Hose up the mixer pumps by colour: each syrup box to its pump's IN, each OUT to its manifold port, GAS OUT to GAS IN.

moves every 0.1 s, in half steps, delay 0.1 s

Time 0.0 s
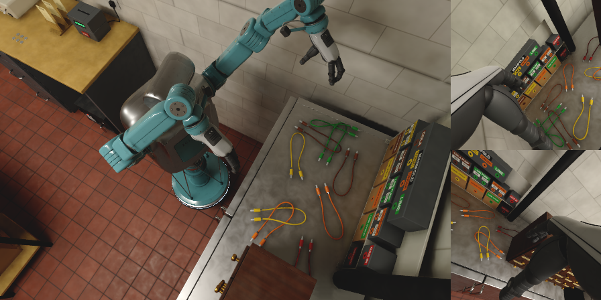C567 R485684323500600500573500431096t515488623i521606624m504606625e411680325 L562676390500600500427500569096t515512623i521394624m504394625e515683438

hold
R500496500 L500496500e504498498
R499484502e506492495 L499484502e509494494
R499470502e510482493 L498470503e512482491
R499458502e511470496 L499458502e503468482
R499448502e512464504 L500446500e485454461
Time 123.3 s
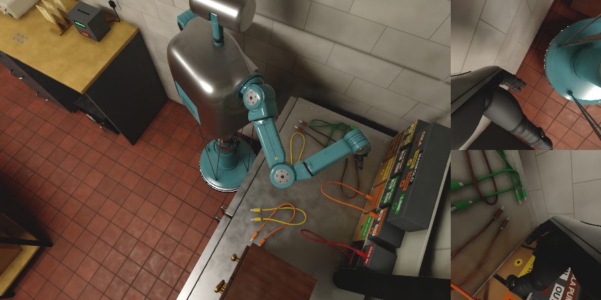C567 R627768349534582454548527584045t515506622i515588622m506544574e539745326 L465906498440566454456425450096t515512623i521394624m504394625e457788501

R522540597510500487500
R523540595510500487500
R523542595509498484500t499500500
R523546595509498484500
R522548590509498484500
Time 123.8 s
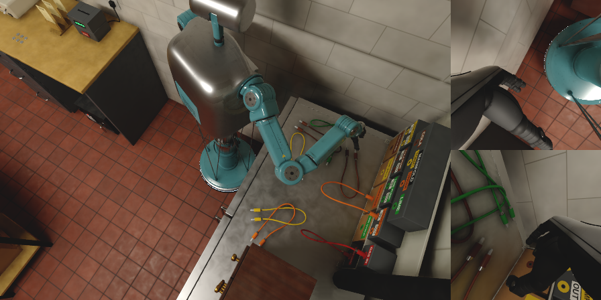C567 R634780378546580461550513585045t514506622i515588622m506544574e547748331 L465906498440566454456425450096t515512623i521394624m504394625e457788501

R521550581509498484500
R516554565511498486500
R512550547510498487500
R506532525504498491500
hold
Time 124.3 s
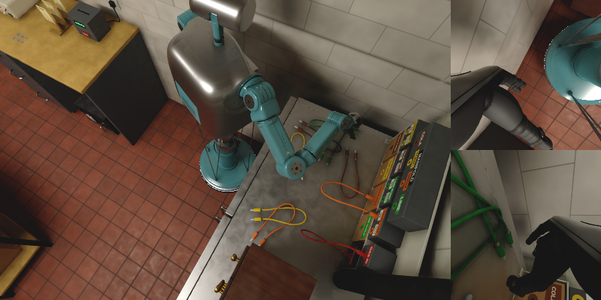C567 R638792394555577468550501587045t514506622i515588622m506544574e549757339 L465906498440566454456425450096t515512623i521394624m504394625e457788501

hold
R501500498
Rt501501498i500497496
Rt501506491i500492487
Rt502512485i501489486
Rt502511487i502490490
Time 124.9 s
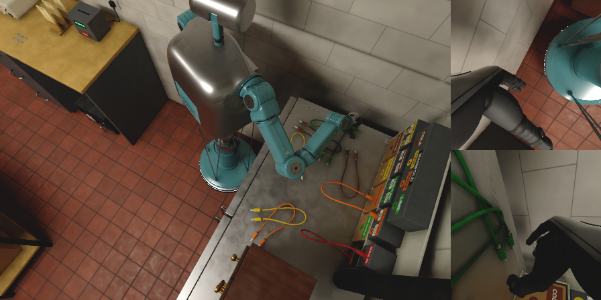C567 R638792394556577468550500587037t515510616i515581614m506544574e549757339 L465906498440566454456425450096t515512623i521394624m504394625e457788501

Rt501510493i502490497
Rt501508498i501494500
Rt501509500i501495500
Rt500504500i500499500
Rt500501498i501493497m500500499
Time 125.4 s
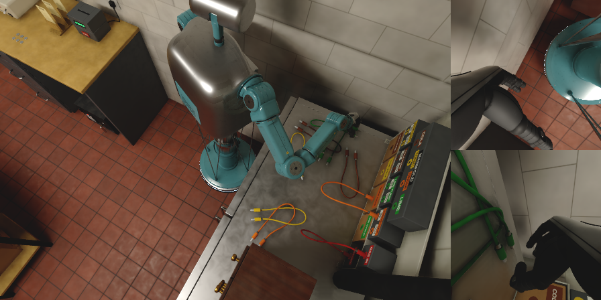C567 R638792394556577468550500587016t517525607i517569608m506544574e549757339 L465906498440566454456425450096t515512623i521394624m504394625e457788501

Rt500497500i500498500m500499500
Rt500501500i500498500m500500501
Rt500504499i500496499m501500500
Rt501514495i502487494m500500497
Rt500501500i500499500m500501500
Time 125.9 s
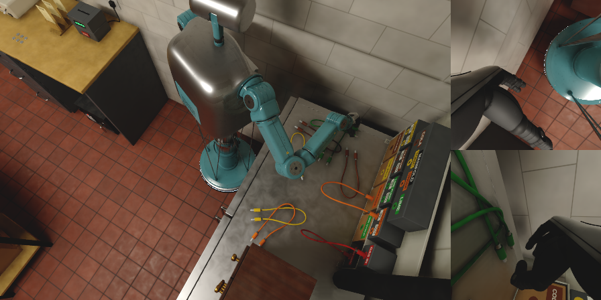C567 R638792394556577468550500587011t517528605i518564606m507543574e549757339 L465906498440566454456425450096t515512623i521394624m504394625e457788501

R500502500i499505503m500500501
R498516499m500500502
R496530495502498501500
R496536492i500501500
R498536493500498500500
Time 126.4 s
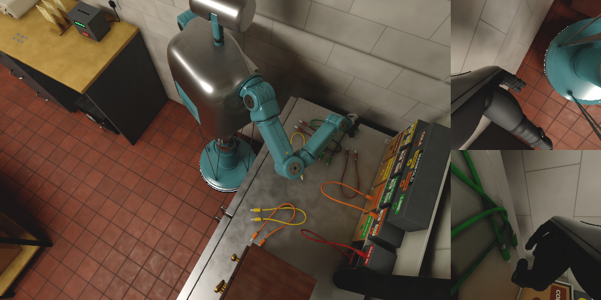C567 R638796393556577469549500587012t517528606i517566608m506543574e547759339 L465906498440566454456425450096t515512623i521394624m504394625e457788501

R498534496
R498530496
R495520494
R494512491
R494510491
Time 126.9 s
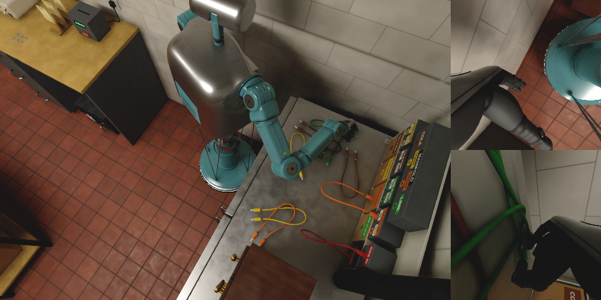C567 R637803392556577469548500587012t517528606i517566608m506543574e545761339 L465906498440566454456425450096t515512623i521394624m504394625e457788501

R494512491
R498510493
R500506497
hold
hold
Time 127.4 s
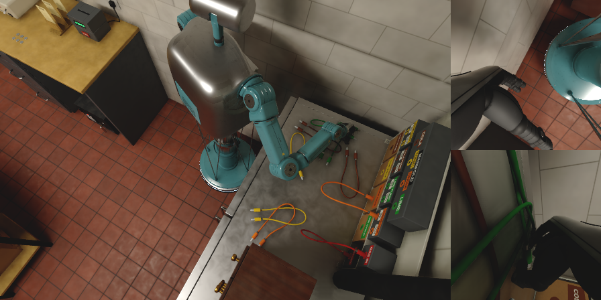C567 R636805390556577469548500588012t517528606i517566607m506543574e544761338 L465906498440566454456425450096t515512623i521394624m504394625e457788501

Rt500504500i500495500
hold
Rt501504500
Ri501495500
Rt500502500
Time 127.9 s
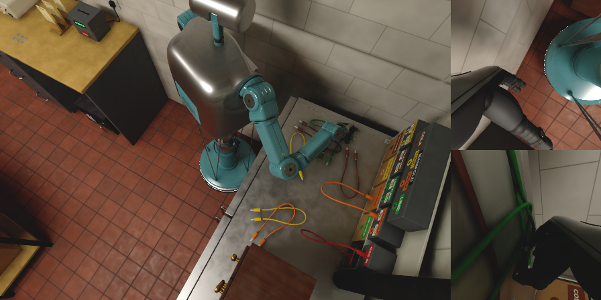C567 R636805390556577469548500587006t517532606i518562608m506543574e544761339 L465906498440566454456425450096t515512623i521394624m504394625e457788501

Rt500501500i500500501
Rt500502498i500496498m500500499
Rt501508496i501491495m500500497
Rt502512494i503487493
Ri502489494m500500497
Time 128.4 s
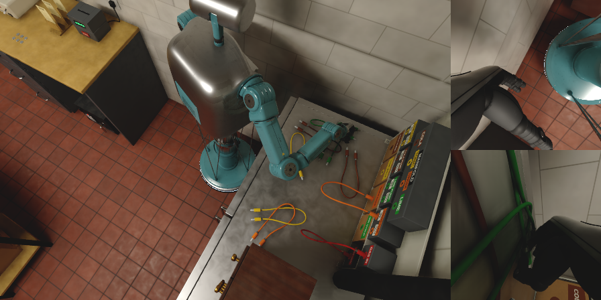C567 R636805390556577469548500587004t517533605i519559607m506543572e544761338 L465906498440566454456425450096t515512623i521394624m504394625e457788501

R500500500t502513494i502487494m500500497
R498492499m500500497
R500480500m500500497
R500468500t501510496i502491496m500500497
R500458500t500505498i501495498m500500497
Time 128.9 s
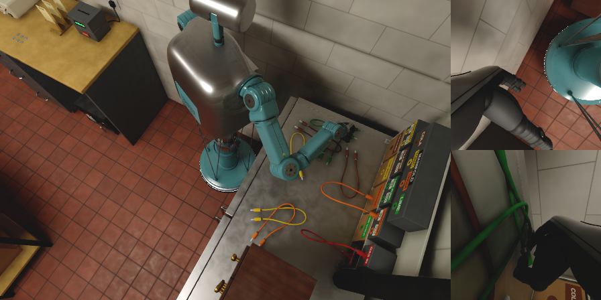C567 R636801390556577469548500587003t518533606i518559607m507544567e544759337 L465906498440566454456425450096t515512623i521394624m504394625e457788501

R500452500m500500497
R502462501m500500497
R500482500t501506497m500501498
hold
hold
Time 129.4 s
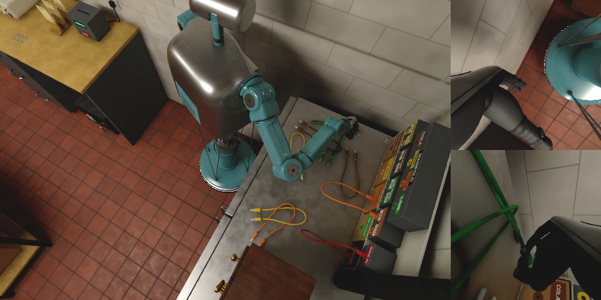C567 R636794390556577469548500588004t518533606i518559608m507544563e546756335 L465906498440566454456425450096t515512623i521394624m504394625e457788501

hold
R504462505
R507422510
R515404524t501507496i501493496m500501499
R523410540t501506497i501494497
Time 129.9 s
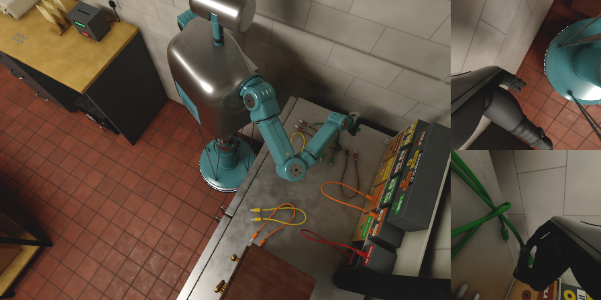C567 R638781392556577469548500588004t518533606i518559608m507545563e551750335 L465906498440566454456425450096t515512623i521394624m504394625e457788501

R532426557t501507496i502493496
R539444567502500501500t501509496i502491496e578458536
R544462571t501510495i502490495e571488556
R546478575t501512494i501488493
R527474561496500492500t502514493i502487492
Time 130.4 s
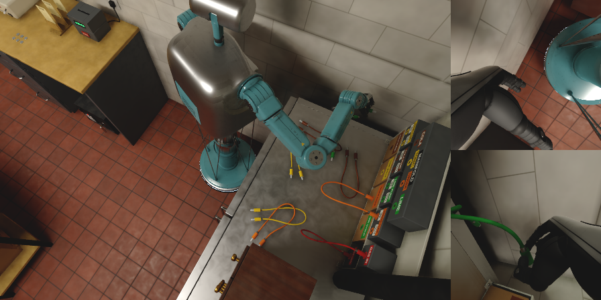C567 R648768409555577469549500587004t517534606i518559608m507545563e570745347 L465906498440566454456425450096t515512623i521394624m504394625e457788501

R498456526490500480500t502514492
R474438498486500472500t502512494i502488493
R465424486486500469500t502508497i502492496
R465414483486500472500t501505498i501494497
R465412486487500475500t501506497
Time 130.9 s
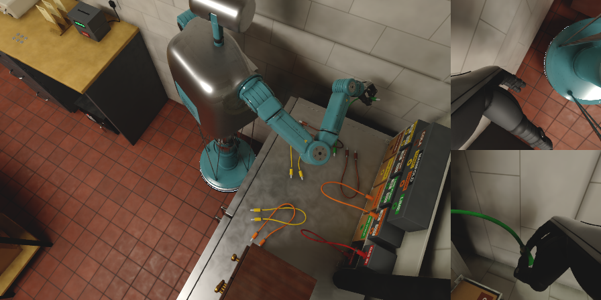C567 R644751410571559460549500587004t518534606i518559608m507545563e571742346 L465906498440566454456425450096t515512623i521394624m504394625e457788501

R465410486487500478500t501508496i501492496
R466410485487500478500t501510495i502490494
R469410484489502479500t501511494i502489493
R470410487489502479500t502513494i503487493
R471410488489500479500t502514493i503486492
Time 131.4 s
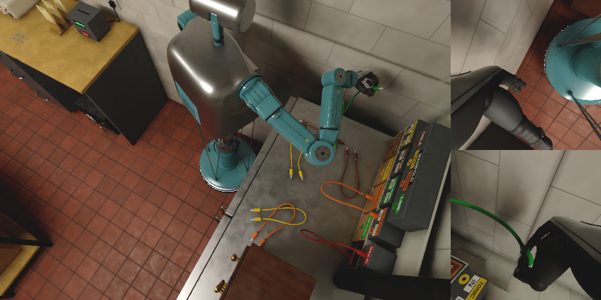C567 R635726407581538454549500587003t518534606i519559607m507545563e573732342 L465906498440566454456425450096t515512623i521394624m504394625e457788501

R472410487487500480500
R472410487489500482500t503515492i499485491e510466503
R474410488490502480500e514472508
R477408487490502480500
R480408490489500482500t502513494i502487493
